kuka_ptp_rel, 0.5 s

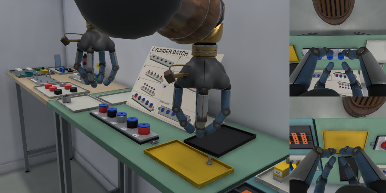R joints 83 55 -106 114 52 -92 -9, 519 -384 114, 0 0 -100, 71 70 0, 23, tips 0 -21 179, 21 0 178, 0 21 178, -21 0 179. L joints -90 74 114 125 -63 -80 -87, 452 47 169, 0 0 -100, -70 72 0, 45, tips 0 33 179, 32 0 179, -1 -32 178, -32 0 178. Torso joints 551. Base. Camera 11 -828 371, 58 77 -26, 80 -60 1

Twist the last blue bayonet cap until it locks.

END
